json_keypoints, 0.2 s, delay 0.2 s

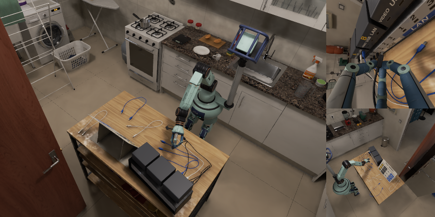R 640 135 182, 76 39 -51, -52 -10 -85, 5, tips 0 -16 146, 8 4 145, -2 6 142. Base. Camera 1499 601 1574, -57 -40 -72, -62 78 6
{"arm": {"points": [548.2, 87.8, 243.4, 646.0, 136.4, 192.2, 633.3, 133.8, 171.3], "thumb": [0.0, -15.5, 145.9], "index": [7.6, 4.0, 145.3], "middle": [-2.3, 6.3, 141.5]}, "base": [0.0, 0.0, 0.000]}

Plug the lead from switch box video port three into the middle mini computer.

{"arm": {"points": [573.0, 113.7, 207.8, 670.7, 183.2, 190.3, 658.7, 183.9, 158.7], "thumb": [0.0, 7.7, 132.0], "index": [-16.7, -10.4, 125.0], "middle": [12.9, -9.1, 127.3]}, "base": [0.2, 0.0, 0.000]}
